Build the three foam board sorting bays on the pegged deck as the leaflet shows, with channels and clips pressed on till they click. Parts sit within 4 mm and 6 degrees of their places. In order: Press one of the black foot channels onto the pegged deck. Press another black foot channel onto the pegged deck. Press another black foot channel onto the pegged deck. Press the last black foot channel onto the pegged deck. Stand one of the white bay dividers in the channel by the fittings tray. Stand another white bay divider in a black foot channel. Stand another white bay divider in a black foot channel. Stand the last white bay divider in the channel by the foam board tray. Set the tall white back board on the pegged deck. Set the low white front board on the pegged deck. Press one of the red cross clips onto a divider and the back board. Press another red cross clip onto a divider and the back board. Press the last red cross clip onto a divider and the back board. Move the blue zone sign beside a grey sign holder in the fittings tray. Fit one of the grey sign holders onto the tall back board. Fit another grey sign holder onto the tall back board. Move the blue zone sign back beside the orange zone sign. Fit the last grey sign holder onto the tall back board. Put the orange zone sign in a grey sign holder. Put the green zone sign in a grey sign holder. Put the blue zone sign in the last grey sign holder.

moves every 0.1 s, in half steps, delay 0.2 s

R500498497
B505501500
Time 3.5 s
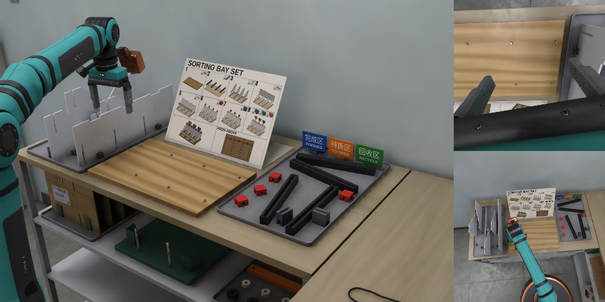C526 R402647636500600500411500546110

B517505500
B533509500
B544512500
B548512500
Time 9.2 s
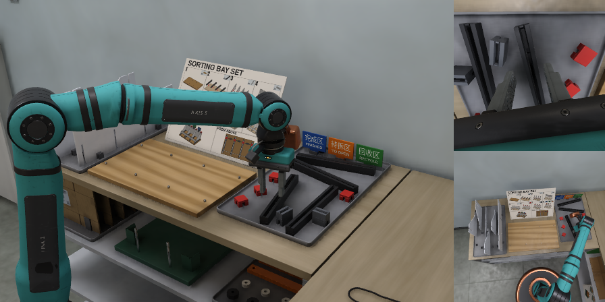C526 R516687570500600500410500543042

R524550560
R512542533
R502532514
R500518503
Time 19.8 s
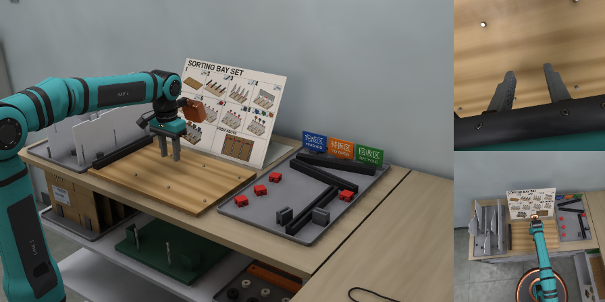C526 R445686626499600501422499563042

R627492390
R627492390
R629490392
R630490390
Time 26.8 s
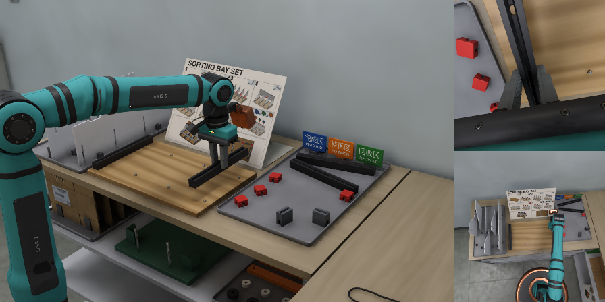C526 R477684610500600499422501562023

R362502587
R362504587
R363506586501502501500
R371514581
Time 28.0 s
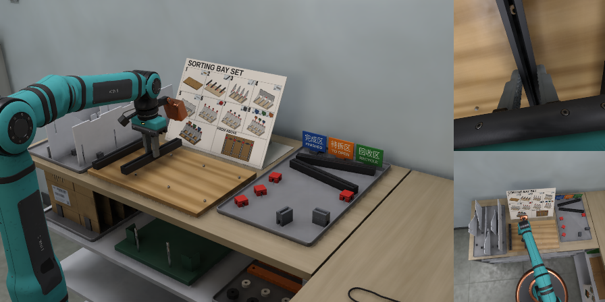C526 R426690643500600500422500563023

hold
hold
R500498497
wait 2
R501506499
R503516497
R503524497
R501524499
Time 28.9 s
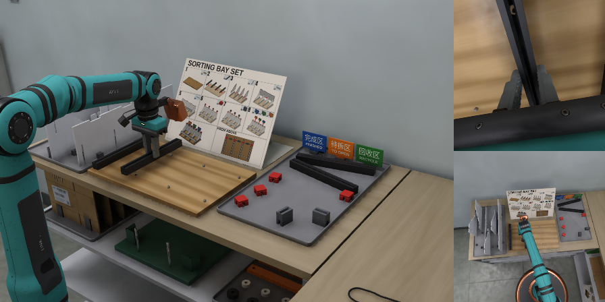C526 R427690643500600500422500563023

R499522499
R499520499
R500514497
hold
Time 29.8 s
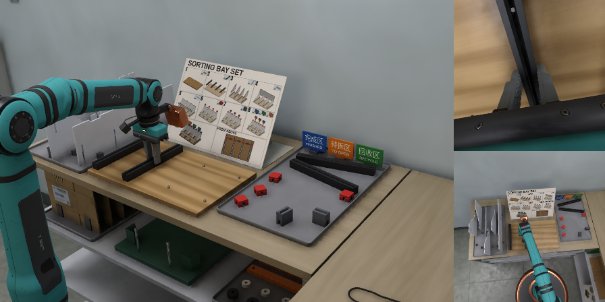C526 R427695643500600500422500563027

hold
R500494497
R500482497
R500464497
R503440497500502500500
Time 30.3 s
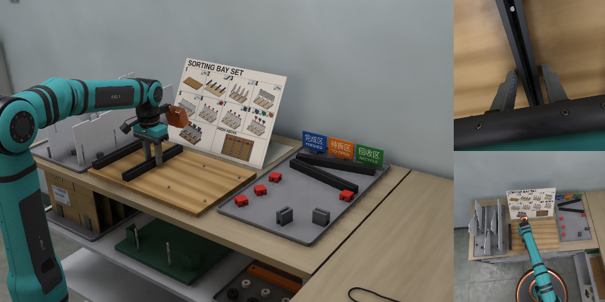C526 R427696643500600500422500563037

R511424495500506500505
R536432491500516500500
R564452486500528500500
R601478479500544500500
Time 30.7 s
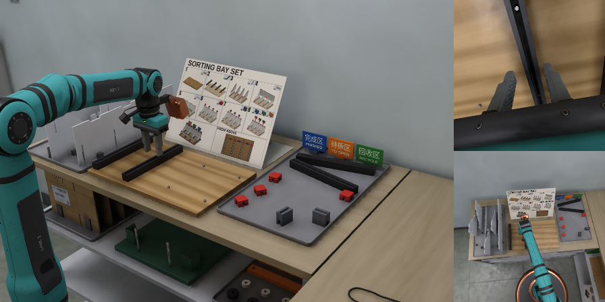C526 R428686643500600500423500564042

R629492471500556500500
R647504463499564499500
R654508459499568499500
R657508456499568499500
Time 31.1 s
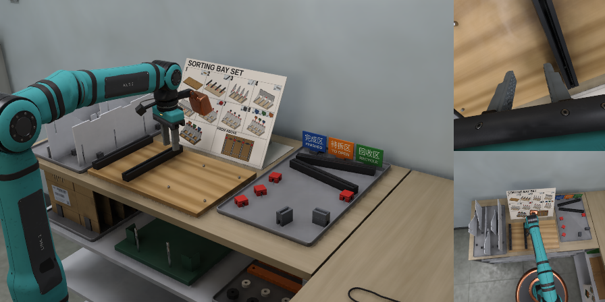C526 R446682639499600500443499582042

R657504456499568499500
R658500457499568499500
R658496460500568497500
R659494465500570497500
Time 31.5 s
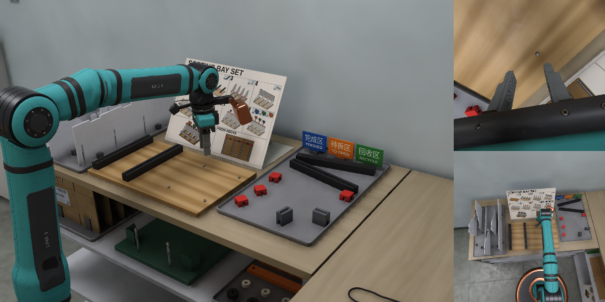C526 R472683632499600500480500598042

R659490467499570499500
R661488474499570499500
R662488482499568499500
R659492490499568499500
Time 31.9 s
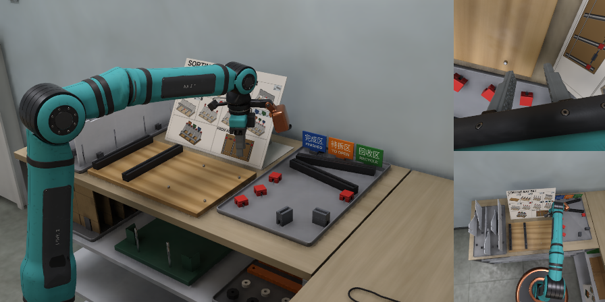C526 R500682626499600501522500598042

R654498497499566499500
R644510504499562499500
R629520508499556499500
R597522510499542499500
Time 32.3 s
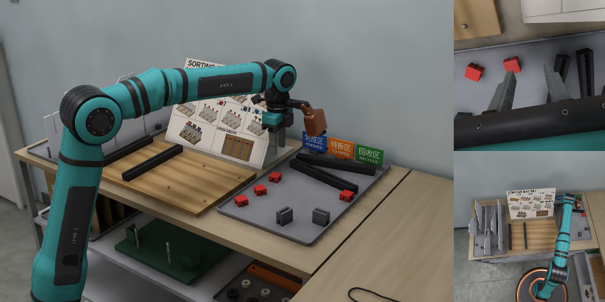C526 R527681624499600501558500581042

R565518507499528499500
R534508504
R513502502500506497500
hold
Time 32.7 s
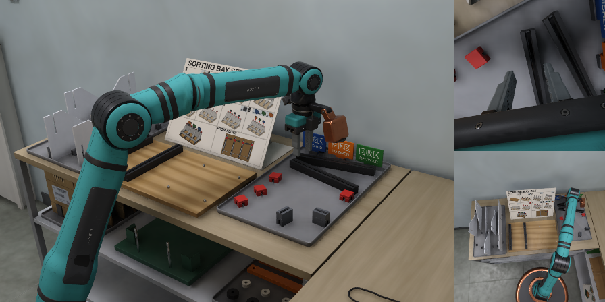C526 R543685626499600500576501565042

hold
R497496500500500500500
hold
hold
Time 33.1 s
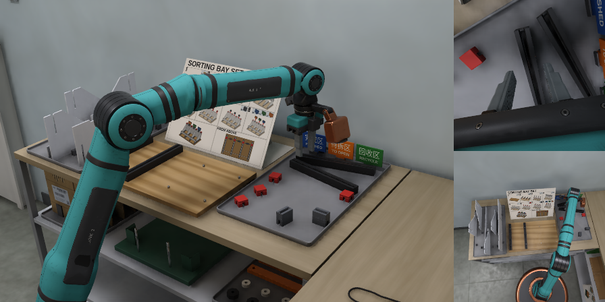C526 R545686626500600500577500564042

R509504486
R521512472
R540526449
R553536433
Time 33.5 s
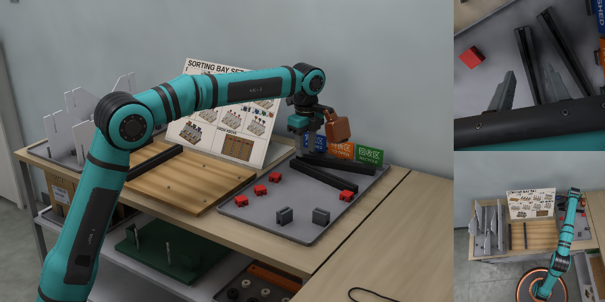C526 R545686625500600500577500564042

R551544435
R540546449
R522540471
R507530487
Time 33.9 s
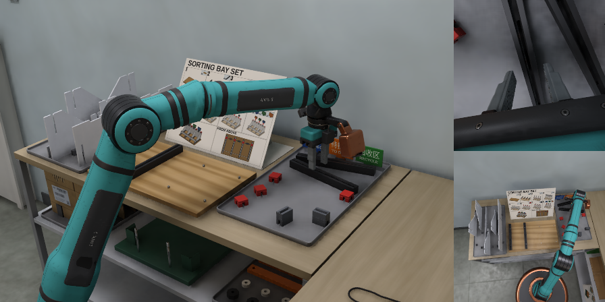C526 R554693615500600500577500564042

R500516494
hold
hold
hold
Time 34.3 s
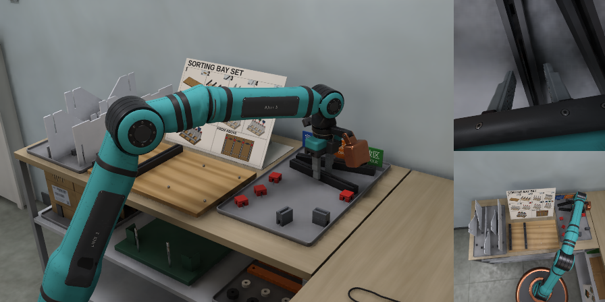C526 R556698612500600500577500564042

R497496500500500500460
R497498500500500500460
R497498500500500500471
hold
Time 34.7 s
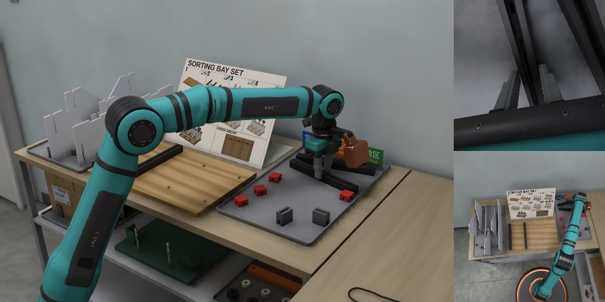C526 R556698612500600500577500564023

R497490500
R497480500
R497458500
R499436499
R499428499
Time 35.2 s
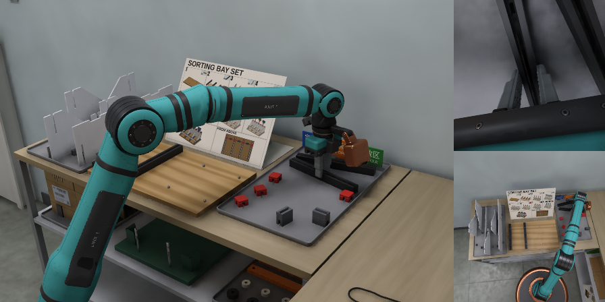C526 R556697612500600500577500564023

R499436499
R497456500
hold
hold
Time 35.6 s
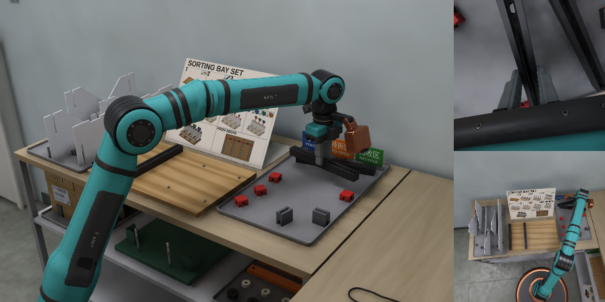C526 R556686612500600500577500564023

hold
hold
hold
R496494498
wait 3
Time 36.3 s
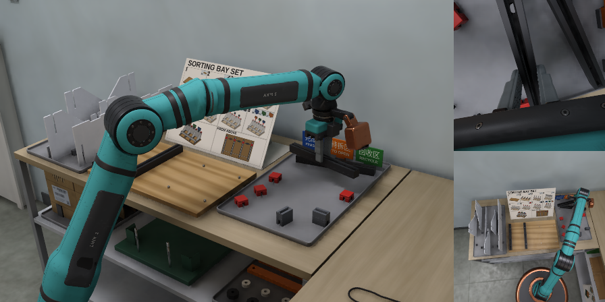C526 R556685612500600500577500564023

hold
R489494500500496500500
R474490502500490500500
R443490504500474500500
R409494506500456500500
R371496509501438499500
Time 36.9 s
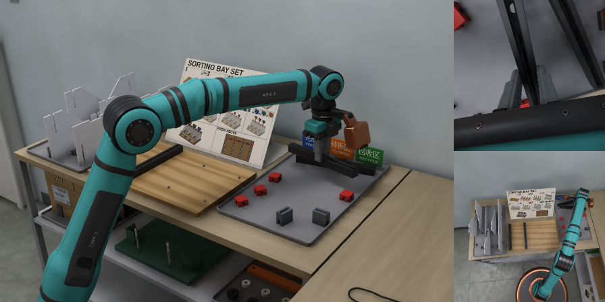C526 R554684613500600500576500566023

R345498512501426499500
R330498513501418499500
R327500512500416500500
R327500512500414500500
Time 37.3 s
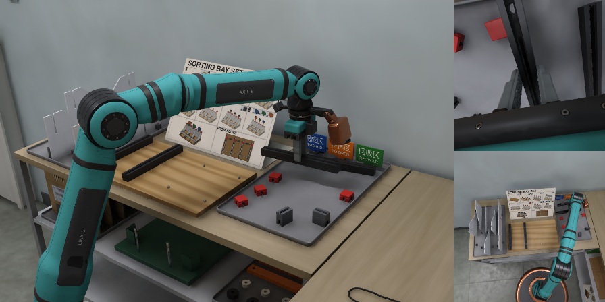C526 R536684614500600500551500586023

R327500512501414501500
R324500512501414501500
R324500512501416501500
R326502514500416500500
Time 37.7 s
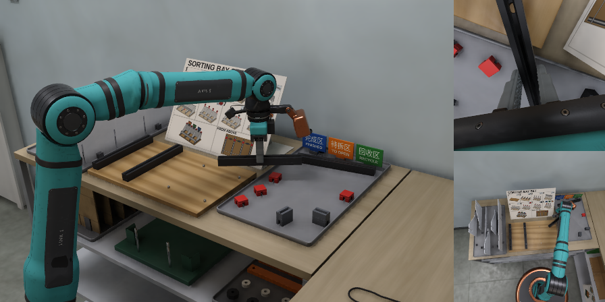C526 R506685617501600500502500600023

R328506514499416501500
R338512513500420503500
R355518510500430503500
R388518507501446501500
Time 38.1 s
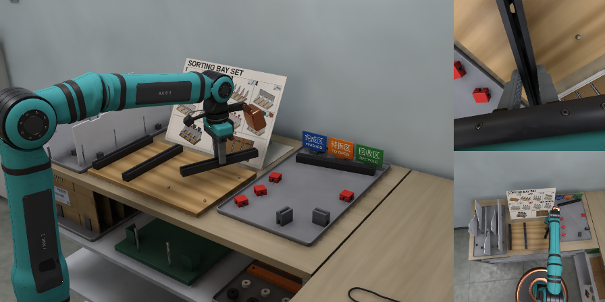C526 R477686619501600500452501588023

R423514506501464501500
R459506503501480501500
hold
hold
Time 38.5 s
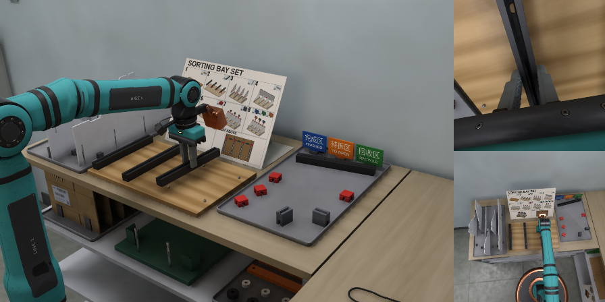C526 R456689621501600500424501565023

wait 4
R500498500
hold
hold
hold
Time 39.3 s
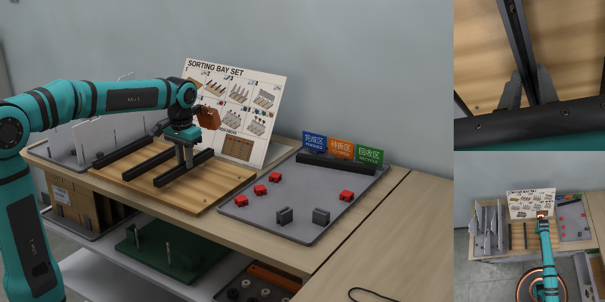C526 R454689621500600500422500563023

R500508497
R500516497499500501500
R499524499
R499524499
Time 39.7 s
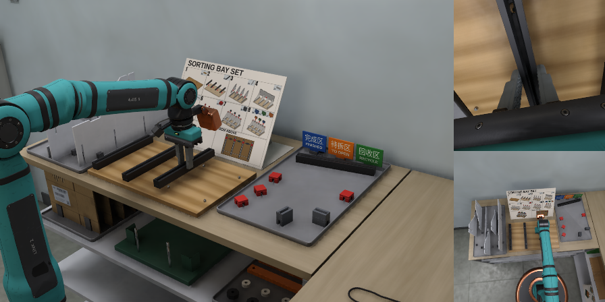C526 R454690621500600500422500563023

R499524499
R499522499
hold
R499508499
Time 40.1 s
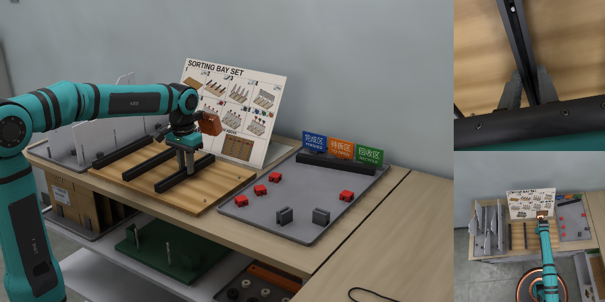C526 R454695621500600500422500563023

hold
hold
R497504497
R497502497500500500514
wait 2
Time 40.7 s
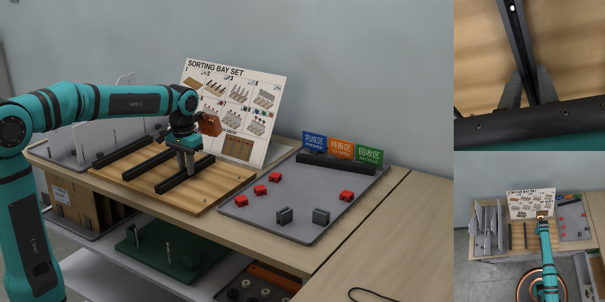C526 R454695621500600500422500563025

hold
R499494499
R499478499
R500458500
R507434502500504500500
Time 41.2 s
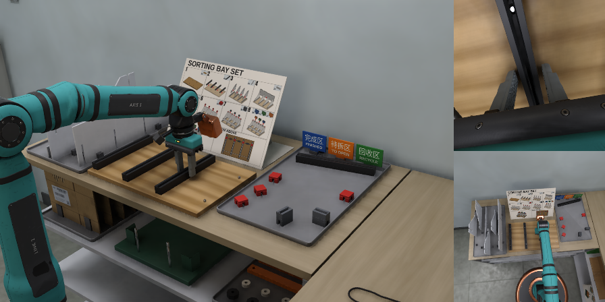C526 R454696621500600500422500563037

R523422503500510500505
R559426510500524500500
R596438517500538500500
R630452523500552500500
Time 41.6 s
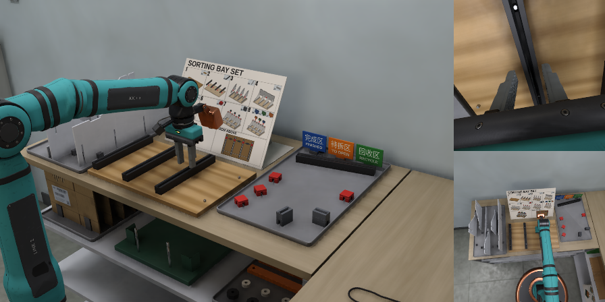C526 R455687622500600500424500564041

R651458525500560500500
R661460527499564499500
R665460528499566499500
R665456528499566499500
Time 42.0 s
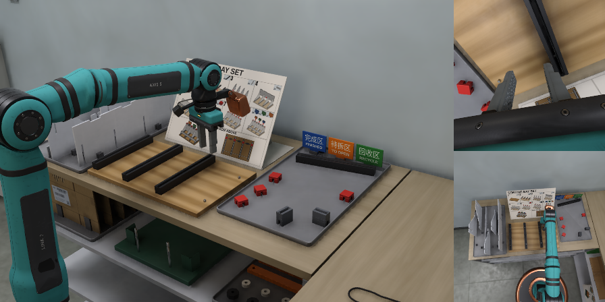C526 R475677625499600500444500583042

R663454527499566499500
R661448527499566499500
R659448528500564497500
R656448528500562497500
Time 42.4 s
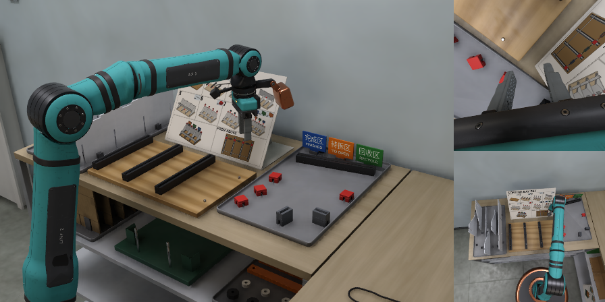C526 R503670630499600500480500598042

R652456527501560499500
R645474525500558500500
R637494525500556500500
R607506520499544499500
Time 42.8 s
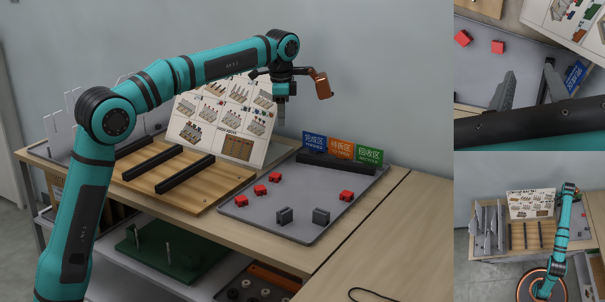C526 R531662635500600500517500599042

R575510515499532499500
R538504505
hold
R503498500501502499500
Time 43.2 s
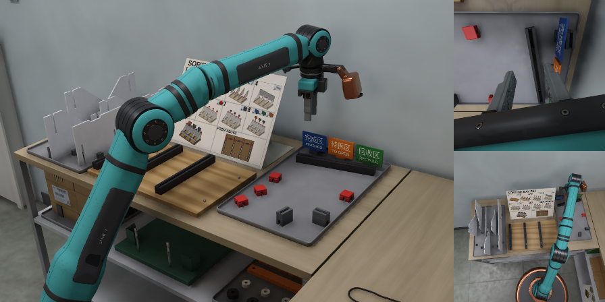C526 R551662638499600500544501590042

hold
R497498500
hold
hold
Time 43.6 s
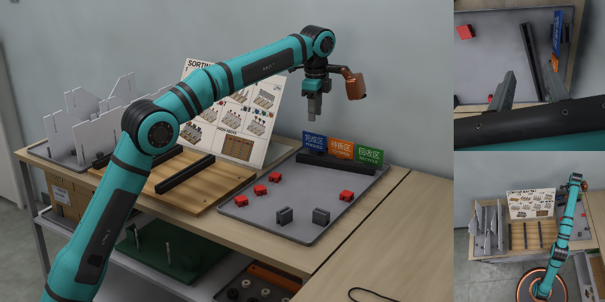C526 R553662638500600500547500588042

hold
R494496500
hold
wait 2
R497496500
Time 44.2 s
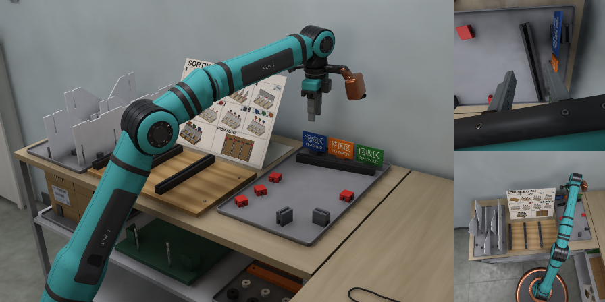C526 R553662639500600500547500588042

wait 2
R504508496
R514522489
R532546481
R545564474
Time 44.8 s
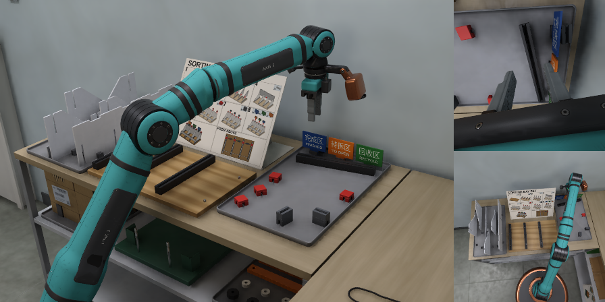C526 R553663638500600500547500588042

R555580470
R555586467
R547590472
R536594477
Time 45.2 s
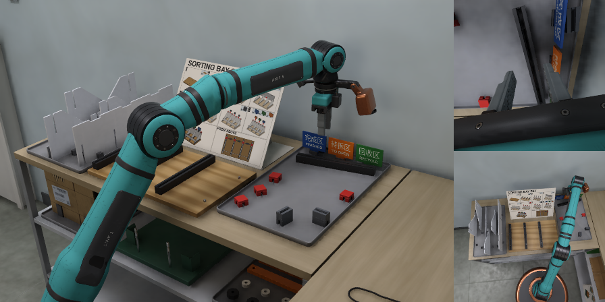C526 R562675634500600500547500588042

R524592485
R512584492
R503560497
R499536499
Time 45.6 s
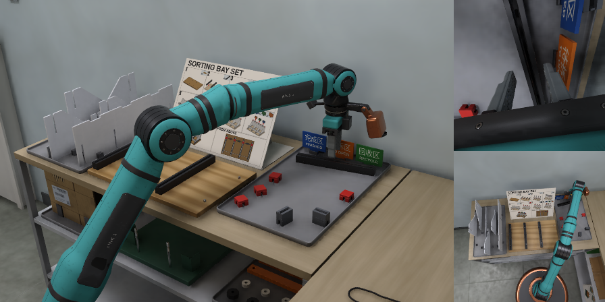C526 R568691631499600500547500588042

R499516499
hold
hold
hold
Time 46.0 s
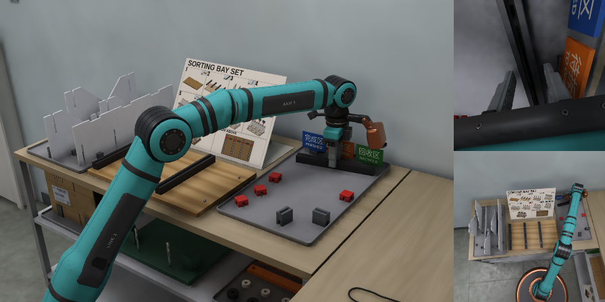C526 R568698631500600500547500588042

R497496500500500500460
R497496500500500500460
R497496500500500500466
hold
R497490500
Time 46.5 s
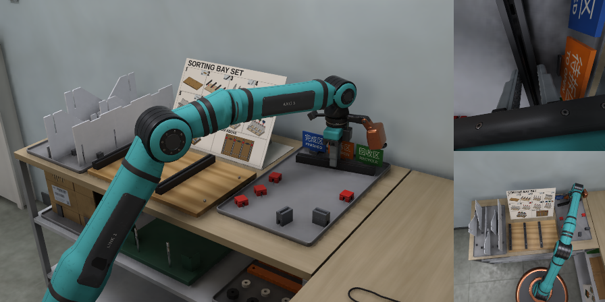C526 R568698631500600500547500588023

R496480498
R496460498
R496438498
R499430499
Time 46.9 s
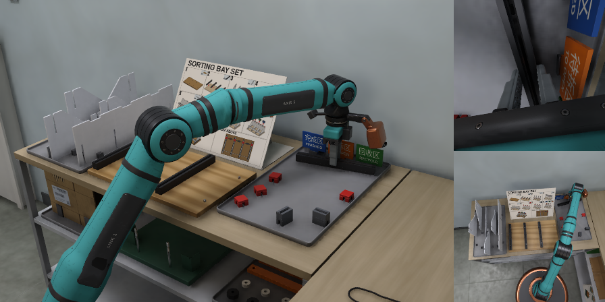C526 R568697631500600500547500588023

R499438499
R499458499
hold
R497490500
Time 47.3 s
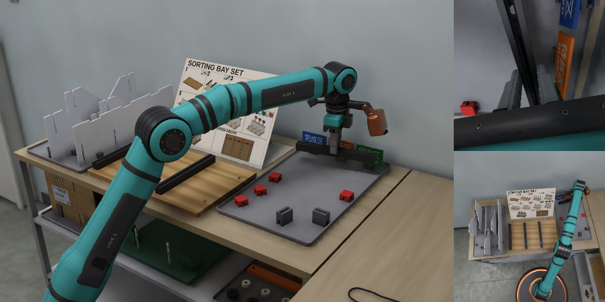C526 R568687630500600500547500588023

hold
hold
R492492497500496500500
R479490492500492500500
R454490483500480500500
